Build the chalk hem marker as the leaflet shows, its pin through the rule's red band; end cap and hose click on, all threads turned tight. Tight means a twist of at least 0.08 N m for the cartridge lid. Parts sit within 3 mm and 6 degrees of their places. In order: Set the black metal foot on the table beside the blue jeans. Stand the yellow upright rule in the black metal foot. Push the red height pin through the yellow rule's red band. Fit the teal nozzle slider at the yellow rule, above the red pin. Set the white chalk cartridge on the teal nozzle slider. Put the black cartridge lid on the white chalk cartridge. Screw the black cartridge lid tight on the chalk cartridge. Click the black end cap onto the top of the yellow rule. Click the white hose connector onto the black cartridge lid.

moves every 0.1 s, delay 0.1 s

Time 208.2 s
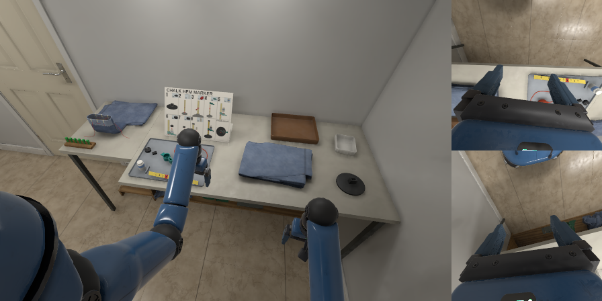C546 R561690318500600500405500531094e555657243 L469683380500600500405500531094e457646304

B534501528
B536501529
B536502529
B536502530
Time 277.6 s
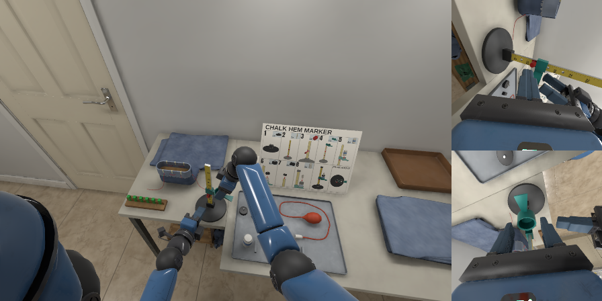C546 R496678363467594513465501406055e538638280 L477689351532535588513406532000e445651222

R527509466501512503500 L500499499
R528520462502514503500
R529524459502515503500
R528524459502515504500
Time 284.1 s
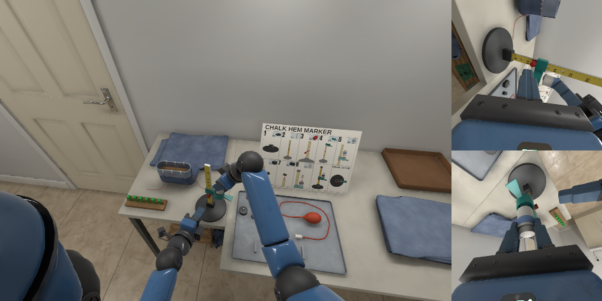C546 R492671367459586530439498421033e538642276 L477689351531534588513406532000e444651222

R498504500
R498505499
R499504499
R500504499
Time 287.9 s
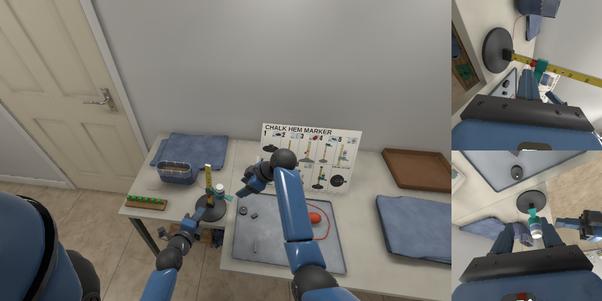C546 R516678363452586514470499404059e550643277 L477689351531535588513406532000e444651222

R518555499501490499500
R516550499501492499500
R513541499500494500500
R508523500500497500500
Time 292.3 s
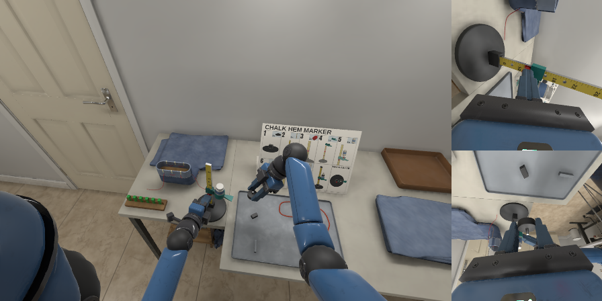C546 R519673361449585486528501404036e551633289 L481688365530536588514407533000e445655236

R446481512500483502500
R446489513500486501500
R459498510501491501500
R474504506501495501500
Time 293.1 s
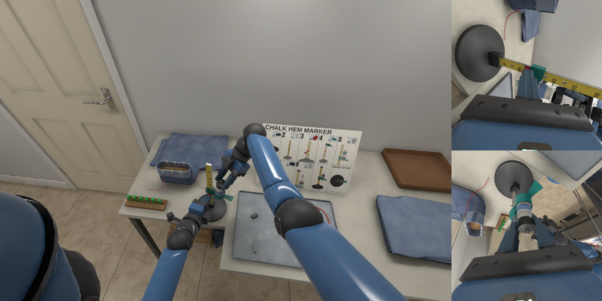C546 R494669366452584475550503414036e538613303 L482688365530536588514407533000e445656236

L500500500
hold
hold
R499502500
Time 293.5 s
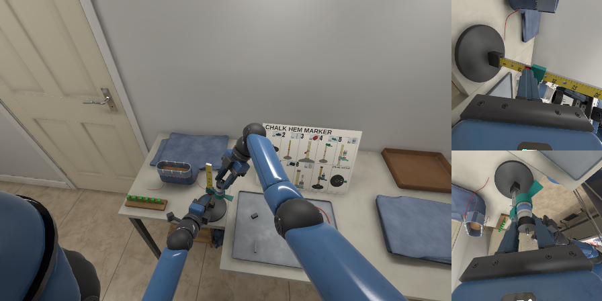C546 R494669366452584475550503414036e538613303 L482689365530536588514407533000e446656236

R498504501499499500500
R498504501
R499503501
R499504500
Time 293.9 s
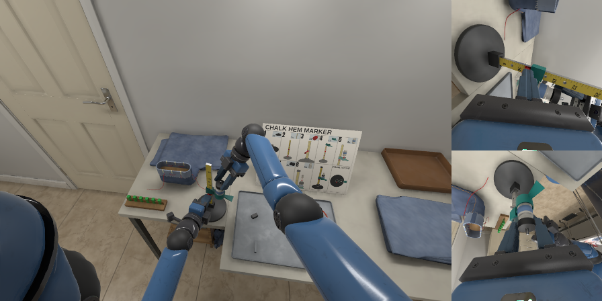C546 R494671367452584474551502414036e537610305 L482689365530536588514407533000e445656236

R500503500
R500503499
hold
R500501499
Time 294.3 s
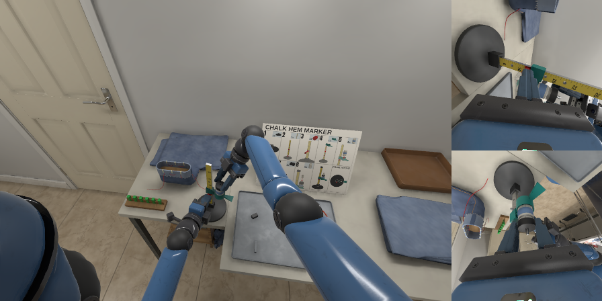C546 R493672367452584474551502414036e537609305 L482688365530536588514407533000e445656236

hold
hold
R500502500499510500492
R500502500499519500500
R501502499499523500500
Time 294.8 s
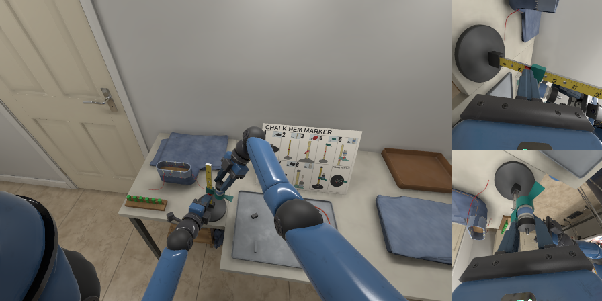C546 R494672367449584480538502408036e539618300 L482689365530536588514407533000e446656236

R500502499499525500500
R500503500498532500500
R499502500498541499500
R499502500498547499500
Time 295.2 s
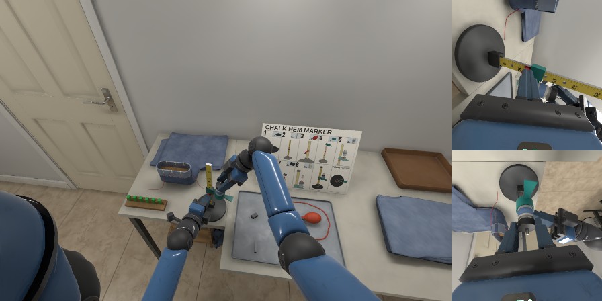C546 R494673367445584505490499401036e541634286 L482688365530536588514407533000e445656236

R499503499498548500500
R499503500497548500500
R500502500497547500500
R500502500497547500500
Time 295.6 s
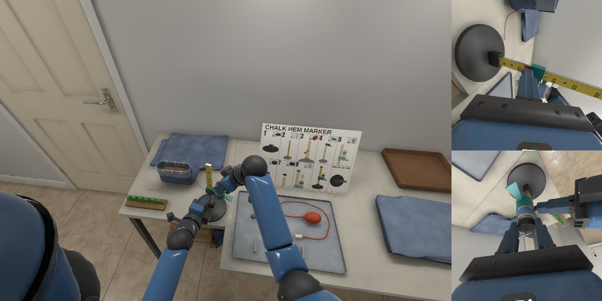C546 R494673367462584537426496433036e539645272 L482688365530535588514407533000e445656236

R500502500498546500510
R499502500499530500500
hold
hold
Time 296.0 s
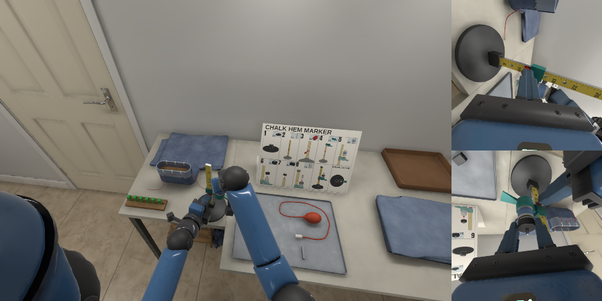C546 R494673367481585549404495471044e535646268 L482688365530535588514407533000e446656236

hold
hold
R500499500500498500500
R500498500501482500500
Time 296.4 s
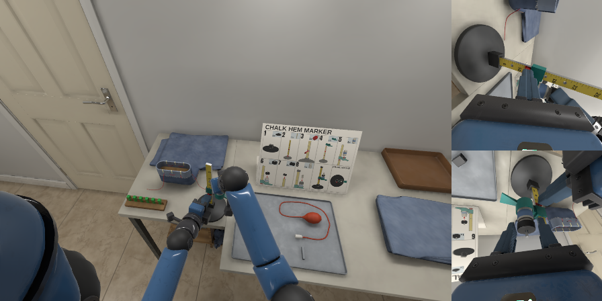C546 R493673367480585548405495470046e535646268 L482688365530536588514407533000e445656236

R500498500502463500500
R501499500502455500500
R501500500502453500500
R500500500502453500500
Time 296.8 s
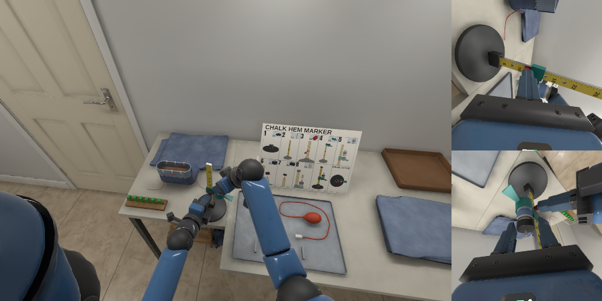C546 R493673367455584530441497419046e540643275 L482688365530536588514407533000e445656236

R499499500502453500500
R499499500503453500500
R500499500503454501500
R501499499502462500500
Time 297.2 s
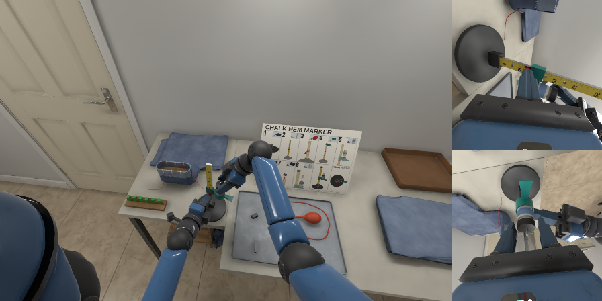C546 R493673367445583495509500400046e541629291 L482688365530536588514407533000e446656236

R501499499502472500500
R500501499501477500500
R500500500501479499491
R500499499501485499500
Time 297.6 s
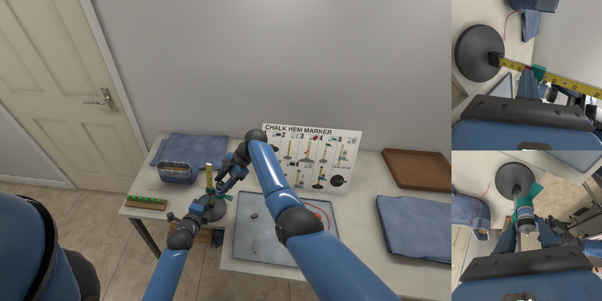C546 R493673367451584476547502412046e538612303 L482688365530536588514407533000e445656236

R500500499
R501501500500499500500
R501500500500500500491
hold
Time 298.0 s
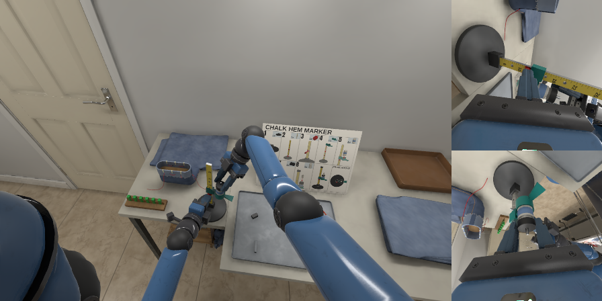C546 R494673367452584473551502414036e537608305 L482689365530536588514407533000e446656236

R500500500500500500491
R500501500500507500500
R500501500500517500500
R500501499499522500500
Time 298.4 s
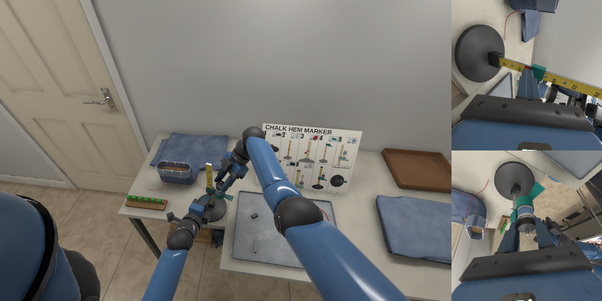C546 R494673367449584479541502409036e539617301 L482689365530536588514407533000e446656236

R500502499499523500500
R500502499498530500500
R500502500497540500500
R500502499497545499500
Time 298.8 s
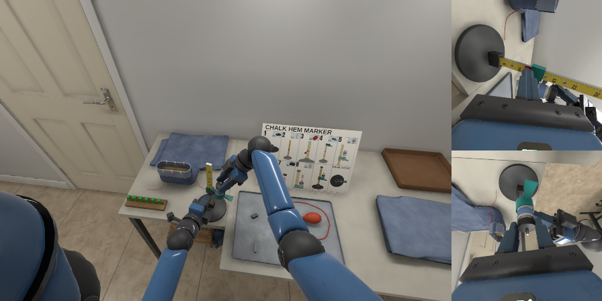C546 R493673367445583503494500400036e541633287 L482689365530536588514407533000e446656236

R500502499497547499500
R500502499497548500500
R500502499498548500500
R500502499497547500500
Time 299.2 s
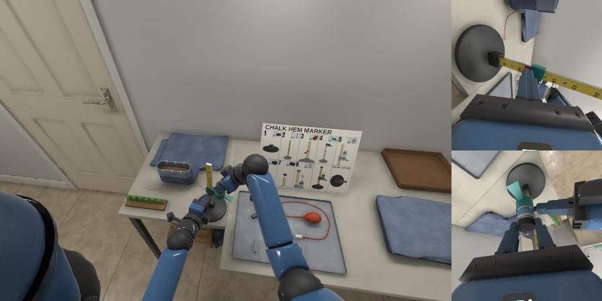C546 R493673367460584536430497429036e539645272 L482688365530536588514407533000e445656236

R500502500497547500510
R500502500498535500500
R500501500499516500500
hold
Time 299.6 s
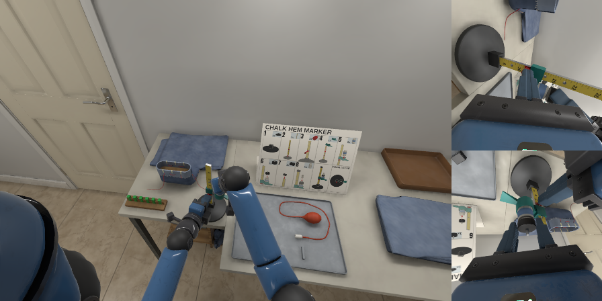C546 R494673367481585549404495471046e535646268 L482688365530535588514407533000e446656236

hold
R500500499501487500500
R500499499502468500500
R501498500502456500500
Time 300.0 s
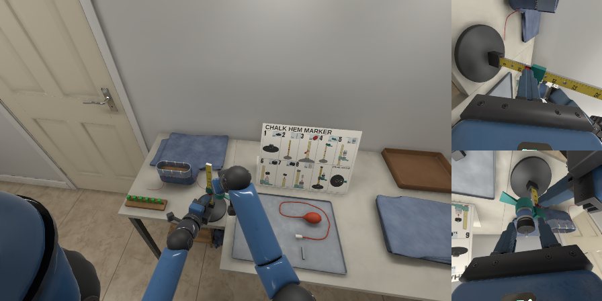C546 R494673367471585544413496450046e538646269 L482688365530536588514407533000e446656236

R500498500502453500500
R500500500502453500500
R500500501502453500500
R500499500503453500500
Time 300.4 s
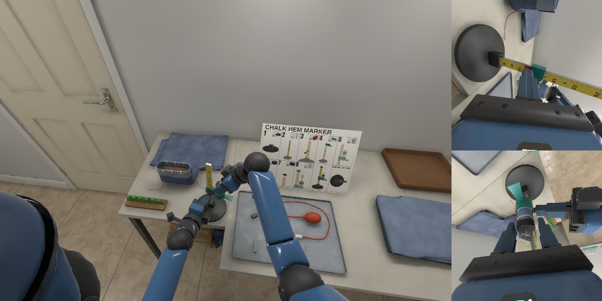C546 R493673367448584516468498405046e541639281 L482688365530536588514407533000e445656236

R500499499503453500500
R500499499502459500500
R500499499501469500500
R500500499501476500500
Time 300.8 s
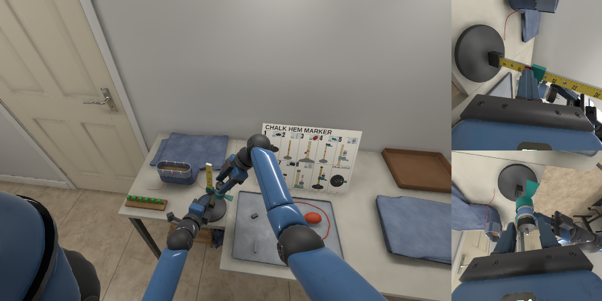C546 R493673366447583485528501404046e540622297 L482689365530536588514407533000e445656236

R500500500502478500500
R501500500502482500491
hold
R500500499500498499500
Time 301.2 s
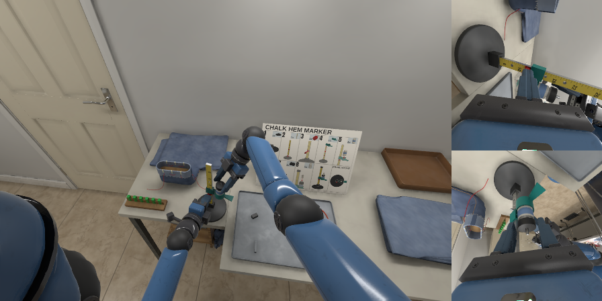C546 R494673367452584474551503414038e538610304 L482689365530536588514407533000e446656236

R500500499500500499491
R500500500500500500500
hold
R500500501500505500500
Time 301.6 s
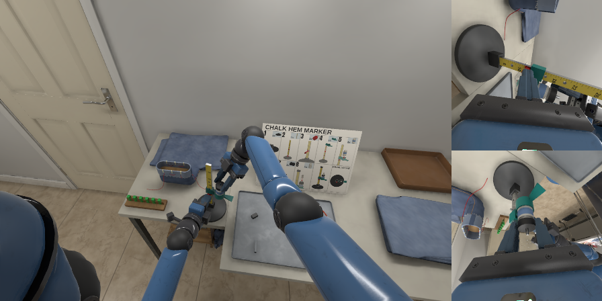C546 R493673366452584474552503414036e537609305 L482688365530536588514407533000e445656236

R500501501499514500491
R500501499499521500500
R500502499499523500500
R500502499499527500500
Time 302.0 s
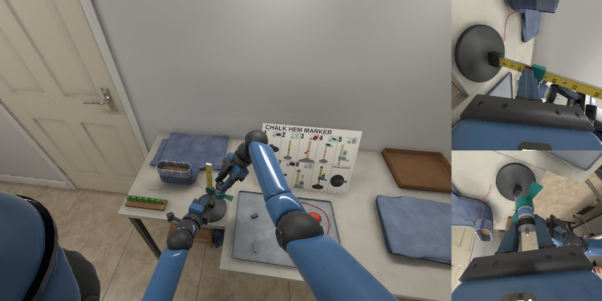C546 R493673367447583487527501404036e540623296 L482688365530536588514407533000e445656236

R500502500498537500500
R500502499497544499500
R500502499497547499500
R500502499497548500500
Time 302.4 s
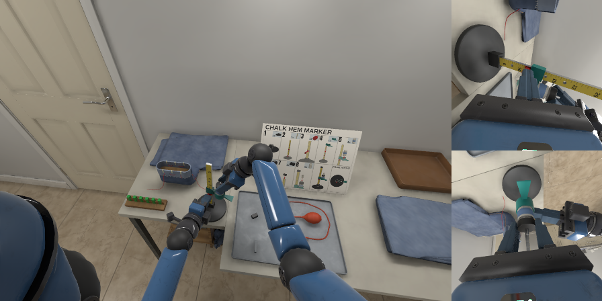C546 R494673367448584518465498407036e541640280 L482688365530536588514407533000e446656236

R500502499497547500500
R500502500497548500500
R500502500497548500500
R500502500498540500510
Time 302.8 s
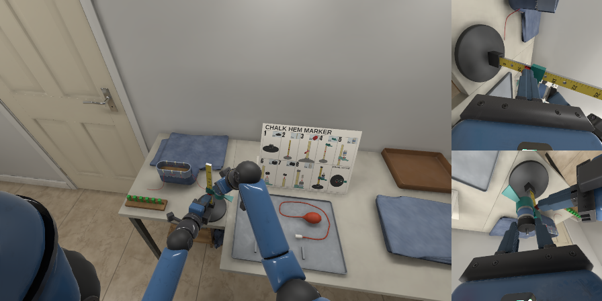C546 R494673367472585545411495454036e537646269 L482688365530536588514407533000e445656236

R500501500499521500500
R500501500500506500500
hold
hold
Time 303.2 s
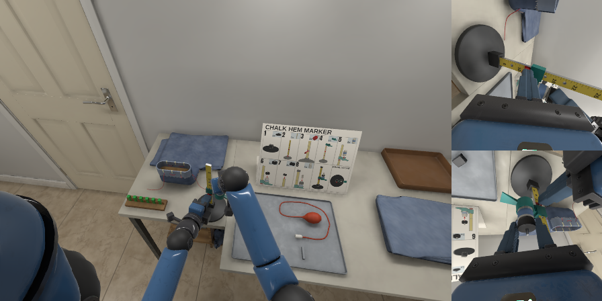C546 R494674367481585549404495472046e535646268 L482688365530536588514407533000e445656236

hold
R499499500500492500500
R499499500501474500500
R500499500502459500500
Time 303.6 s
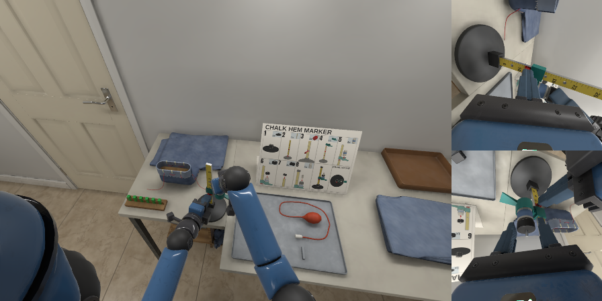C546 R494673367473585545411496454046e537646269 L482688365530536588514407533000e446656236

R501499500502454500500
R501499500502453500500
R500499500503452500500
R500500500503453500500
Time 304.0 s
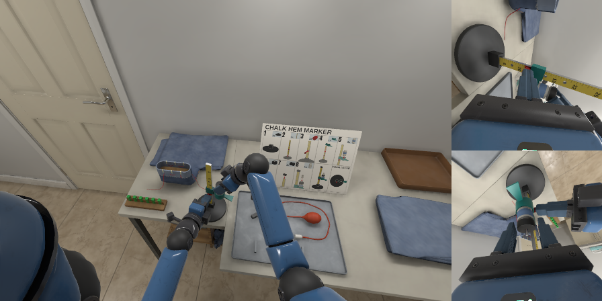C546 R493673367449584518463498407046e541640279 L482688365530536588514407533000e445656236

R500500500502453500500
R500499499502457500500
R500499499502467500500
R500500499502475500500
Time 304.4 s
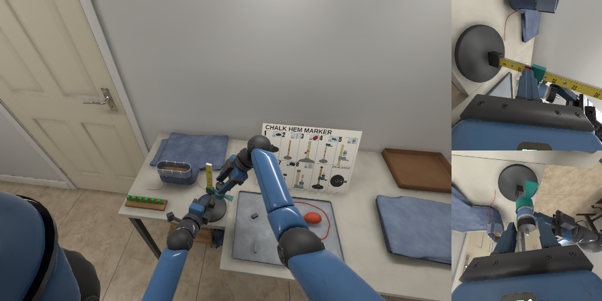C546 R494673366446583487525501403046e540624296 L482689364530536588514407533000e445656236

R500500499501478500500
R500500500501480500491
R500499500501488499500
hold
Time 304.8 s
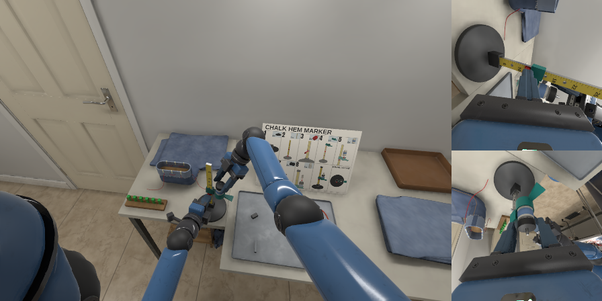C546 R493673367452584474551502414046e537609305 L482689365530536588514407533000e446656236

hold
R501501499500500500500
R501500500500500500491
hold
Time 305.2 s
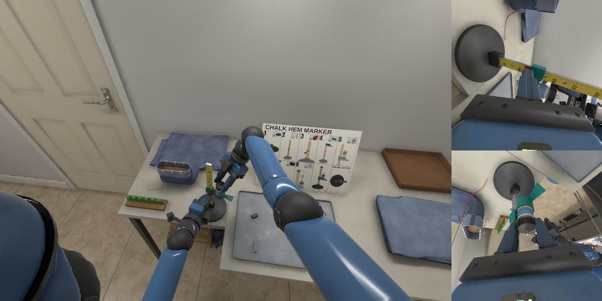C546 R493673367452584474551502414036e537609305 L482688365530536588514407533000e445656236

R501500500500500500500
hold
hold
hold
R500501500500510500500
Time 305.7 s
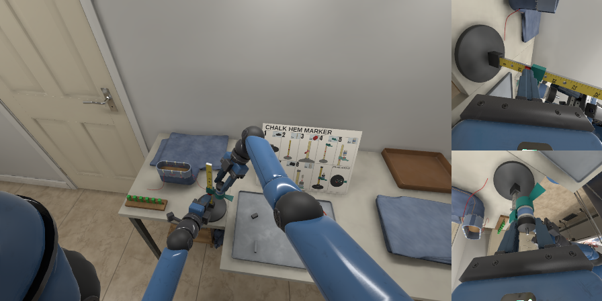C546 R494673367452584474551502414036e537609305 L482688365530536588514407533000e446656236

R500501500499519500500
R500501499499522500500
R500502499499523500500
R500502499498531500500
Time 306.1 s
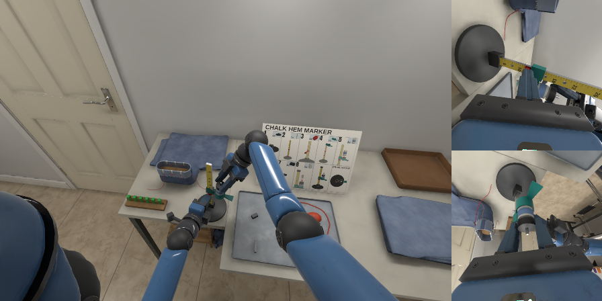C546 R493673367447583487526502404036e540625295 L482688365530536588514407533000e445656236

R500502499497541499500
R500502499497546499500
R500502499497547500500
R500502499497548500500
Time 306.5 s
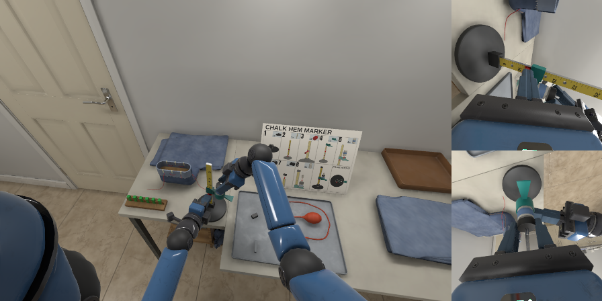C546 R494673367448584518465498406036e541641278 L482688365530536588514407533000e446656236

R500502499497548500500
R500502500497547500500
R500502500497546500510
R500502499498531500500
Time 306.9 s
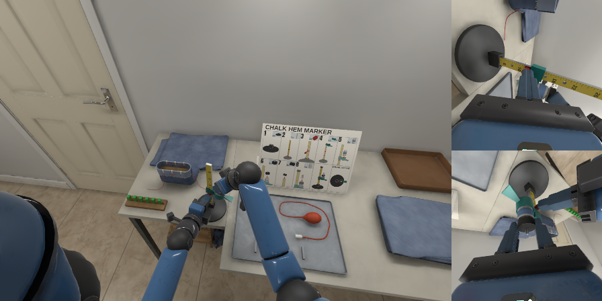C546 R494673367472585545412495453036e536646269 L482688365530536588514407533000e446656236

R500502499500512500500
hold
R500500501
hold
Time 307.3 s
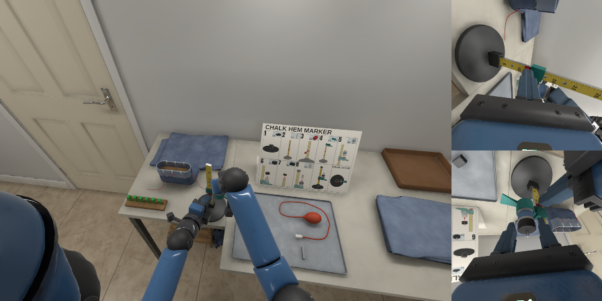C546 R494674366481585549404495471046e535646267 L482688365530536588514407533000e445656236

R499499500500499500500
R499499500500484500500
R500498500501465500500
R501498500502455500500
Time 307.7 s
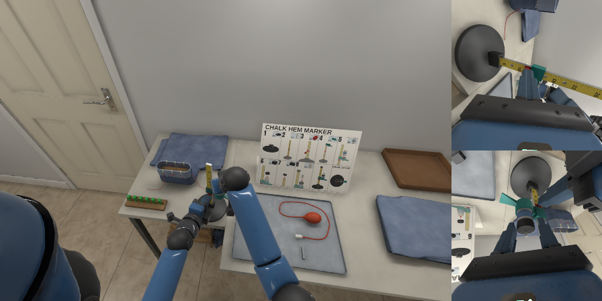C546 R494674367473585545411495455046e538646270 L482688365530535588514407533000e446656236

R501500500503453500500
R500500500503453500500
R500500500502452500500
R499499500502452500500
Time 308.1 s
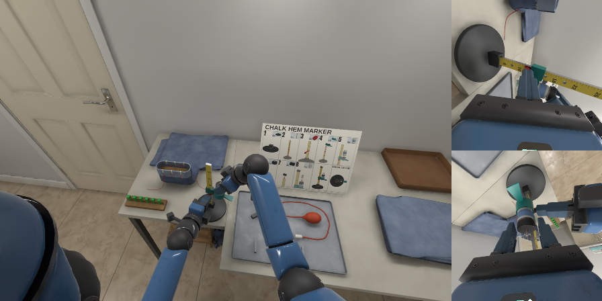C546 R493674367449584519463498407046e541638282 L482688365530536588514407533000e445656236

R500499499502454500500
R501499499502462500500
R500499499502472500500
R500500499502478500500
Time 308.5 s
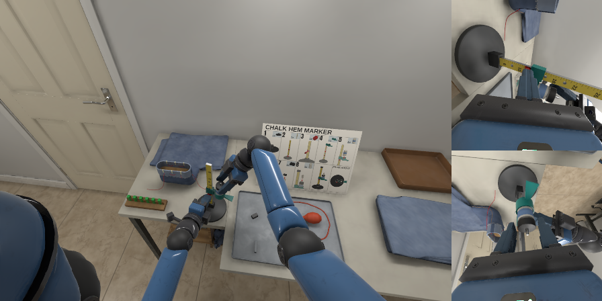C546 R494673366446583487525501403046e540622297 L482689364530536588514407533000e446656236

R500500500501479500500
R500500500501483500491
R500500499501492500500
R501501499500498499500
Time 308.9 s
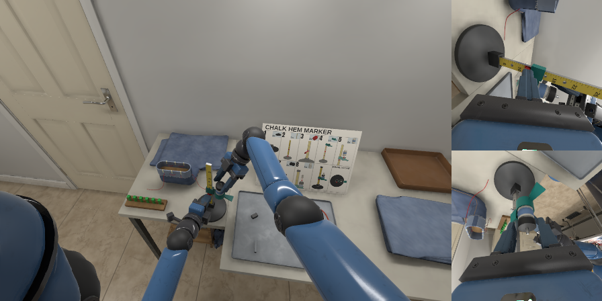C546 R493673366451583474551503414046e538609305 L482689365530536588514407533000e446656236

R501500500
hold
R500500499500500500491
R500500500
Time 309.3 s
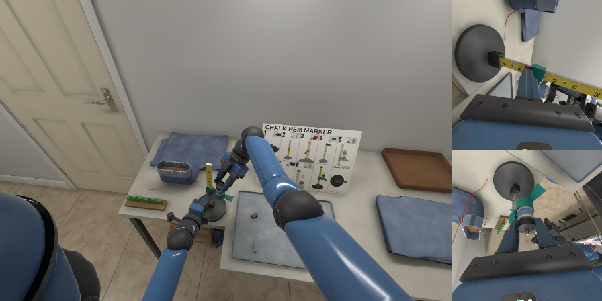C546 R493673367452584474551502414037e537608305 L482688365530536588514407533000e445656236

R500500500500500500491
R500501500500505500500
R500501500500513500500
R500501500499520500500
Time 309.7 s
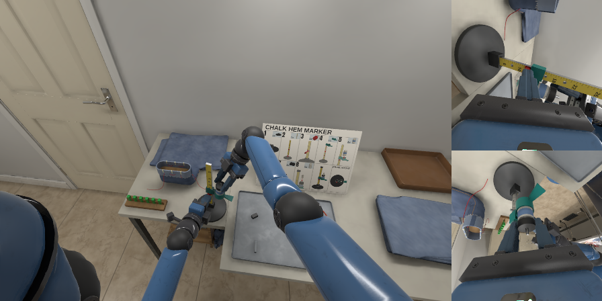C546 R494673367451584476547502412036e538615302 L482689365530536588514407533000e446656236

R500502499499522500500
R500502499499524500500
R500502500498534500500
R500502500498543500500
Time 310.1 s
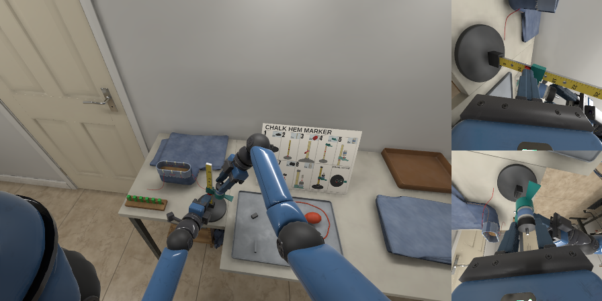C546 R494673367445583494512501401036e541631290 L482688365530536588514407533000e445656236

R499502499498547500500
R499502499497548500500
R500502500497548500500
R500502500497547500500
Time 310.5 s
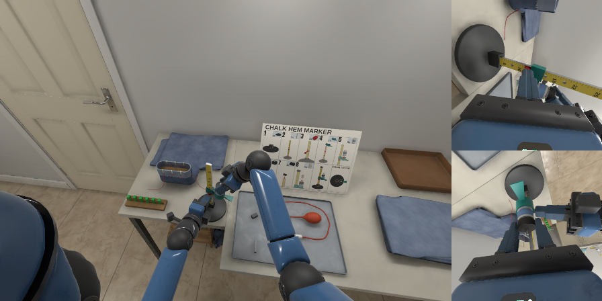C546 R493674367454584529443497418036e540644273 L482688365530536588514407533000e445656236

R500502500497547500500
R500502500497543500510
R500502500499526500500
hold
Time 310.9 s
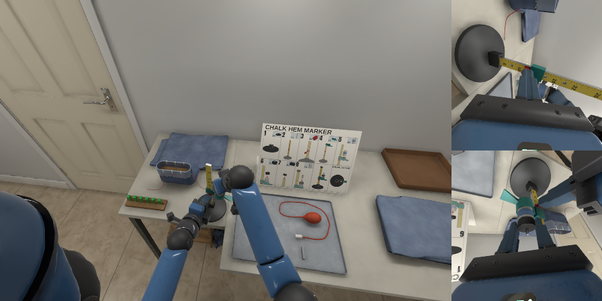C546 R494674367479585548405495468036e535646268 L482688365530535588514407533000e446656236

hold
R500499500500495500500
R500498500500478500500
R500498500501461500500
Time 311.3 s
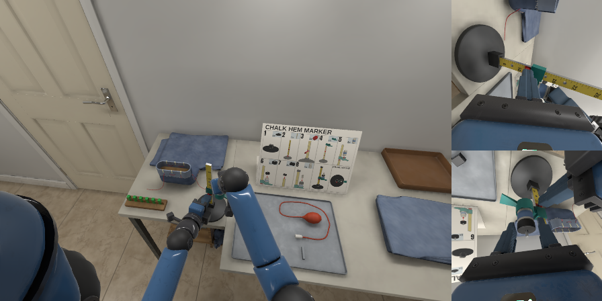C546 R493674366477585547407495464046e537646268 L482688365530536588514407533000e445656236

R500499500502454500500
R500500499503453500500
R500499500503453500500
R500499500502453500500
